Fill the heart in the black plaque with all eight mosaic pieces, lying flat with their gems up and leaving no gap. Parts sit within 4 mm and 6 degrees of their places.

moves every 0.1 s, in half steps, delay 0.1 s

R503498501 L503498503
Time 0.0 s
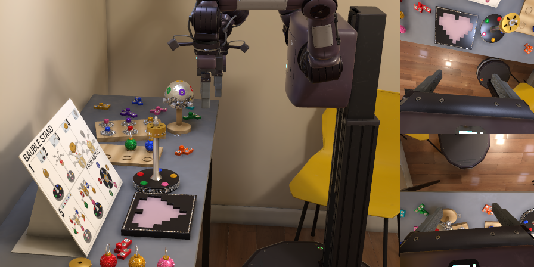C522 R521678792500600500502500400110e562570850 L509646674500600500498500600110e583579691

R503494501 L503494503
R502484504e497486497 L503484501e494486501
R502470504e497472497 L501470502e494470501
R503460503e497462497 L502456504e495462502
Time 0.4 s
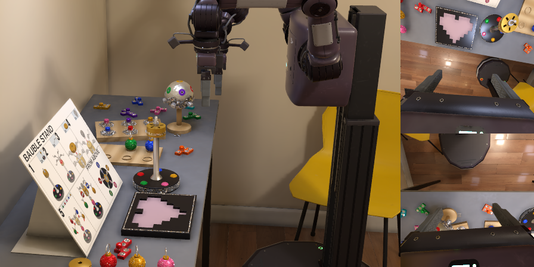C522 R521674792500600500502500400110e562567850 L509643674500600500498500600110e583575691

R503450501e502460499 L503448503e492458506
R501450502e502460499 L503448503e492458506
R502458504e498462496 L503456503e493460503
R503462503e497462497 L501460502e494462501
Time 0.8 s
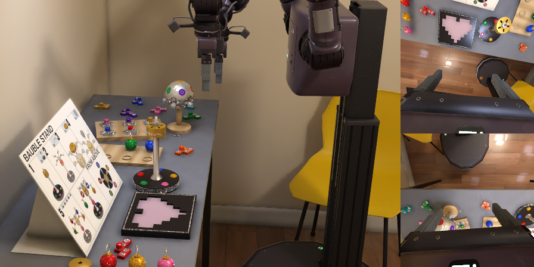C522 R521663792500600500502500400110e563557851 L509631674500600500498500600110e583566692

R503460501e496462495 L501462502e494462501
R503462501e496462495 L503462503e496462500
R503460503e497462497 L503458503e496462500
R503460503e497462497 L503458503e494460501
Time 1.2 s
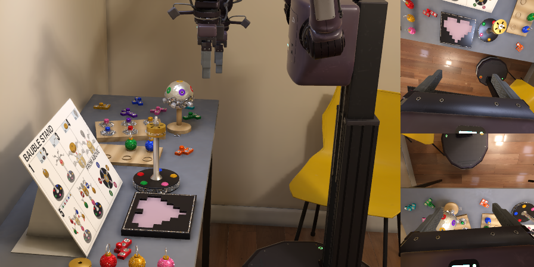C522 R521655792500600500502500400110e563548851 L509623674500600500498500600110e583557692

R501460502e497462497 L503460503e494460501
R501460502e496462495 L503460503e494462501
R503466503e494464496 L502464504e495464498
R503478503e490470493 L502476504e497472493
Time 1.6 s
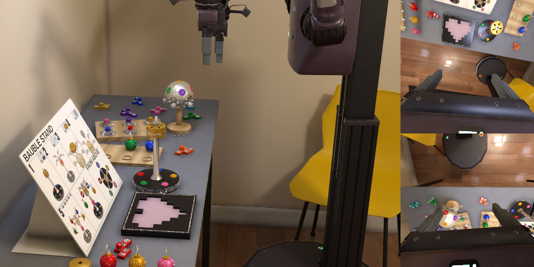C522 R521647792500600500502500400110e563540850 L509615674500600500498500600110e583548692

hold
L503498501
hold
hold
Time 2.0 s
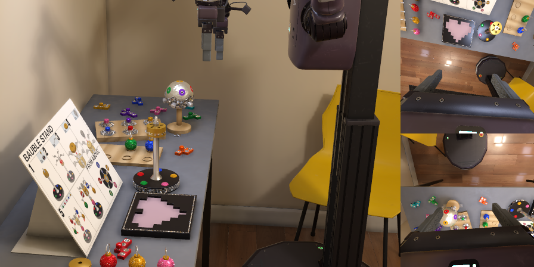C522 R521646792500600501502501400110e562538850 L509614674500600500498500600110e583547691

hold
B501500501
B506503508
B514507520
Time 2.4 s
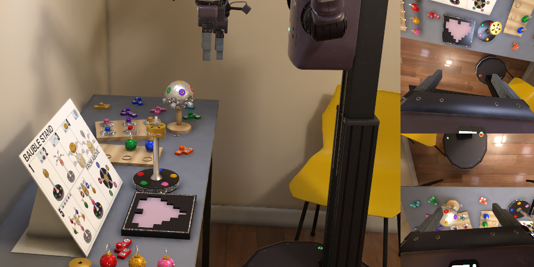C522 R520646790500600500504500400110e560538849 L510613672500600500496500600110e583547690

B522511532
B530515541
B536518550
B541521557
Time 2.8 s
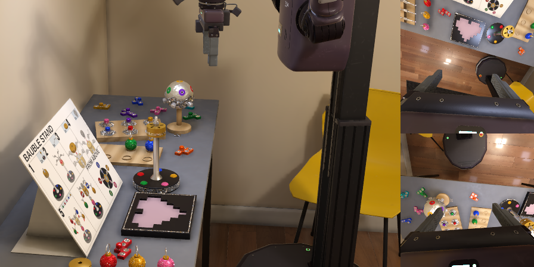C522 R506646768500600500518500402110e541538835 L513614650500600500482500598110e583547680

B544523562
B545524565
B544524565
B543523562
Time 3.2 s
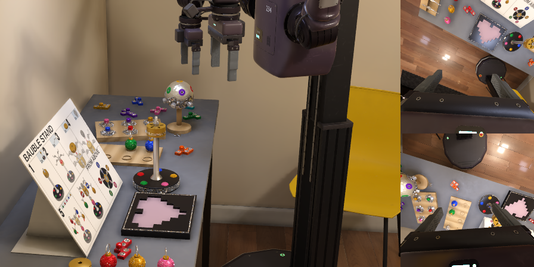C522 R494646735500600501537500407110e515538808 L525614620500600500463500593110e588547664

B540521557
B536518551
B529514542
B522511532
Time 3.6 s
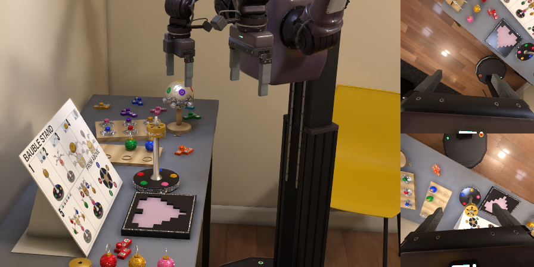C522 R490646711500600501549501413110e498538783 L535615602500600500450500587110e593547653

B514507520
B506503508
hold
hold
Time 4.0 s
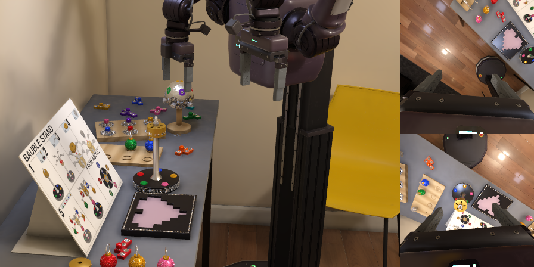C522 R489646705500600501553501415110e495538777 L539614598500600500447500585110e595547650

hold
hold
hold
hold
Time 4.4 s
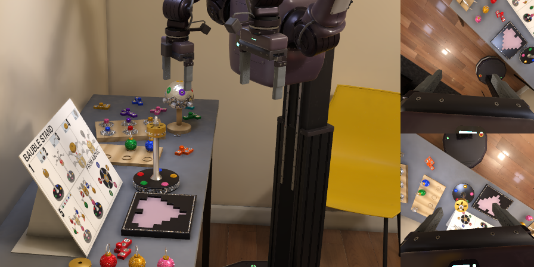C522 R489646705500600501553501415110e495538776 L539614597500600500447500585110e594547650

hold
hold
hold
R487502515500506500460e482508504
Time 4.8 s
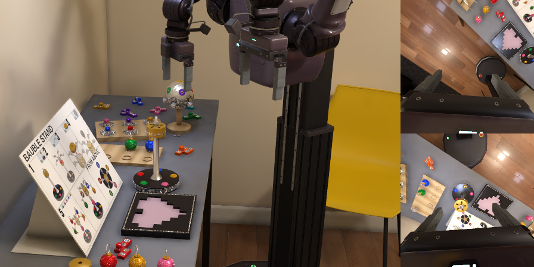C522 R489646706500600500553500415110e495538777 L539614598500600500447500585110e594547650

R470508526500516500460e464514518
R447518548500528500460e445524533
R425526568500538500500e436530548
R415534579500546500460e431540557
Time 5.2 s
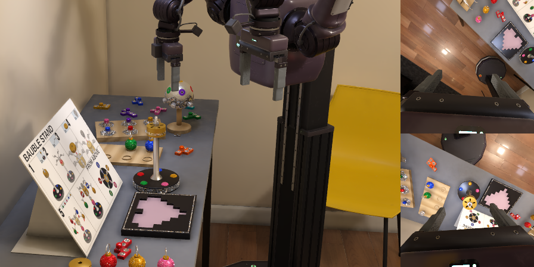C522 R478650715500600500534500406084e484543785 L539614597500600500447500585110e594547650

R413538580500548500460e426554561
R415540579500546500460e423570567
R412540578501548502470e427584572
R412540578501548502500e438590573
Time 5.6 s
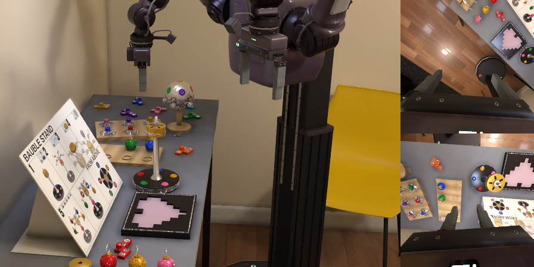C522 R458659732501600500498500400027e468558801 L539614598500600500447500585110e594547650

R411540581501548502500e461574565
R411538581501548502500e478564558
R413538580501548502500e485558550
R415540579501548502500
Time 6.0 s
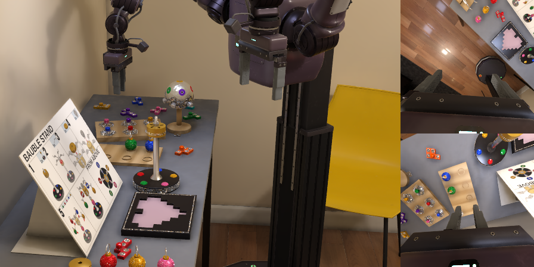C522 R438668750501600500462500408026e462573816 L539614598500600500447500585110e594547650

R417540580501548502500e494546536
R420540586501548502500e496550537
R424540590501548502500e499544533
R433540595501546502500e501546532
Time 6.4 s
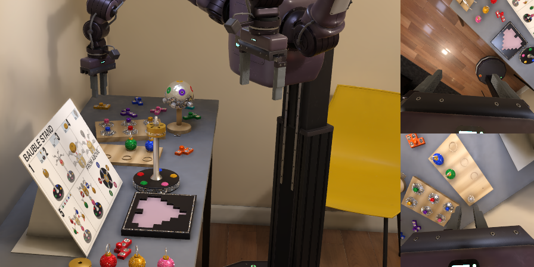C522 R420677768501600500431501428026e462583825 L539614598500600500447500585110e594547650

R441540598499548503500
R449540603499548503500
R456540609501548502500e512540532
R471538611500546500500
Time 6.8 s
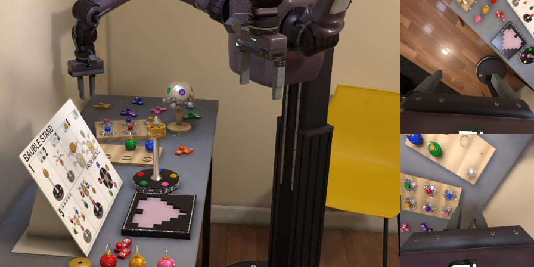C522 R408687792500600500409500458026e464593834 L539614598500600500447500585110e594547650

R485536614500546500500
R498534615501548502500
R511532618501548502500e536536547
R525528616501546502500e543538549
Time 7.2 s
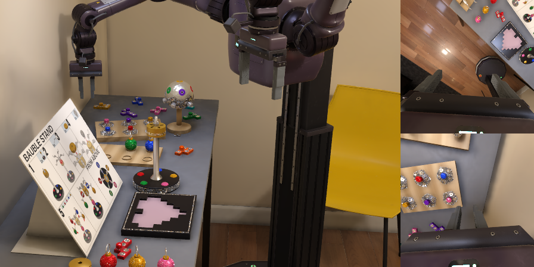C522 R407695818500600499400500494026e471601844 L539614598500600500447500585110e594547650

R538526615500548500500e550532548
R549522610500548500500e558528547
R557520608502546499500e561524545
R561518604503546501500e562516541
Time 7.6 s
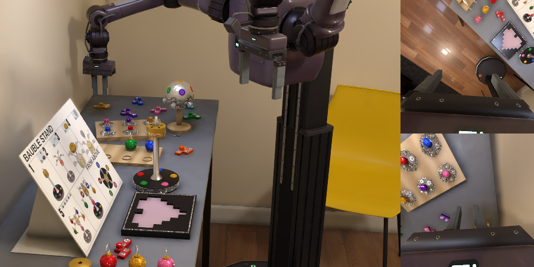C522 R418701846500600499406501535026e485608855 L539614598500600500447500585110e594547650

R566518604500546500500e562504536
R565518602500538500500
R564520605502530499500
R563524603501516502500
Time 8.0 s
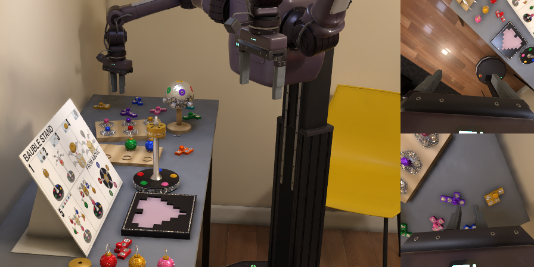C522 R431706867500600499418501557026e498608862 L539614598500600500447500585110e594547650

R565530602e539502513
R560534591e523502507
R550536578e503496503
R532532552e486486498
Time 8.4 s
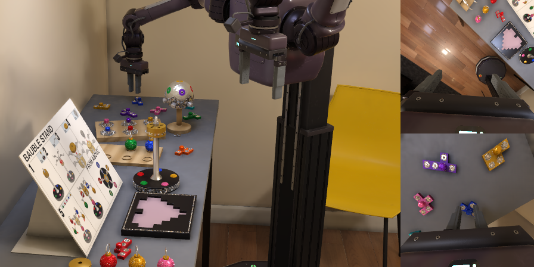C522 R443714887500600499419500559026e504608864 L539614598500600500447500585110e594547650

R515526524e481490496
R506514504
hold
hold
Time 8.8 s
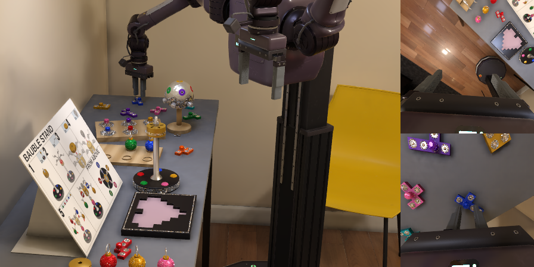C522 R445718890500600500419500559026e502607863 L538614598500600500447500585110e594547650

hold
hold
hold
hold
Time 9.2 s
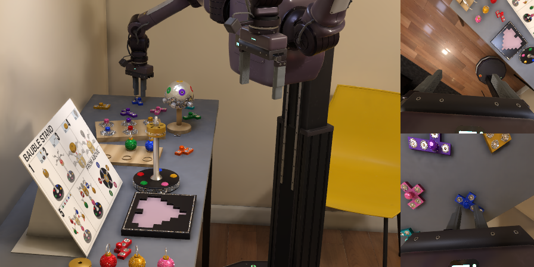C522 R445717890500600500419500559026e502607863 L539614598500600500447500585110e594547650

hold
R504498498
hold
hold
hold
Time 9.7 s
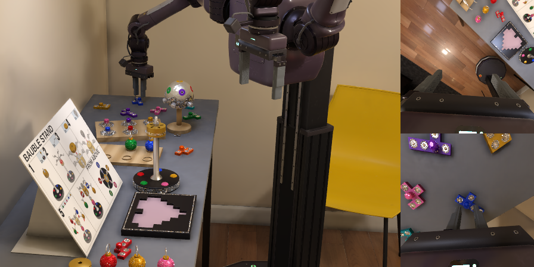C522 R445717890500600500419500559026e502607863 L539614598500600500447500585110e594547650

R500502496
R499506494
R500510496e487494495
R501512497e482492495
R502512499e484496494
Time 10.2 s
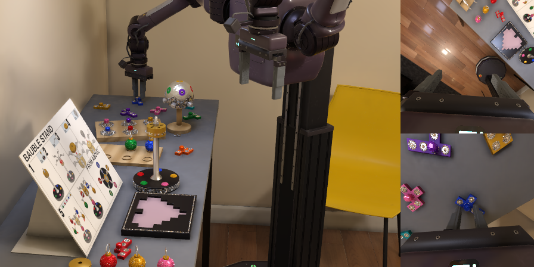C522 R445720889500600500419500559026e500606863 L539614598500600500447500585110e594547650

R503510501
hold
hold
hold
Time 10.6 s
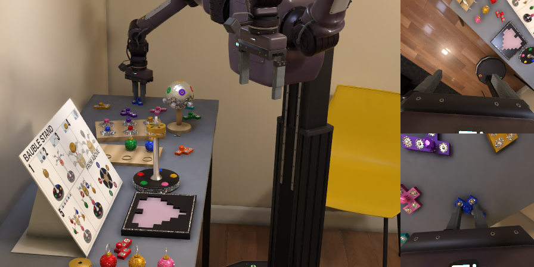C522 R445722890500600500419500559026e498606862 L539614598500600500447500585110e594547650

hold
hold
R502498499500500500474
hold
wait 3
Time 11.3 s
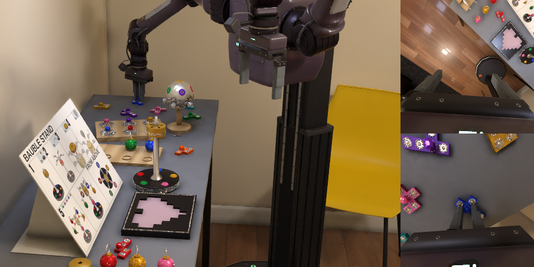C522 R445722889500600500419500559014e498606862 L539614598500600500447500585110e594547650

hold
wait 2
R502478499
R504454498500496500500
R508434494500474500500
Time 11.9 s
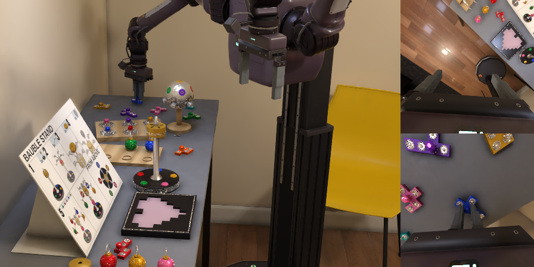C522 R445715889500600500417500555014e501604863 L538614598500600500447500585110e594547650

R510424489500452500500
R518434481500442500500
R523452472500442500500e525456502
R519470474499456498500e512454497
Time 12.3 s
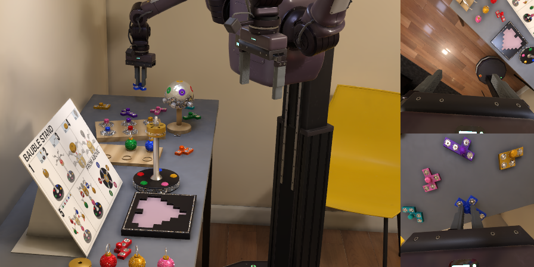C522 R448703886500600500402500521014e510596865 L539614598500600500447500585110e594547650

R513484481499472498500e502464495
R507494490500488500500e498480496
R503498497
hold
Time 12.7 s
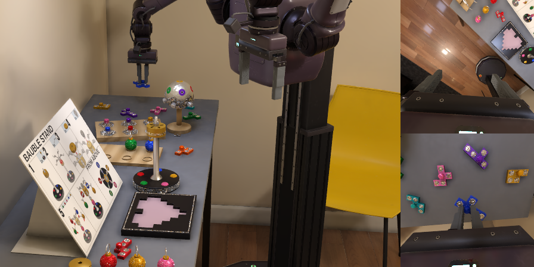C522 R449701883500600500400500508014e510591864 L538614598500600500447500585110e594547650

R504498500
B501500501
B508502509
B520505524
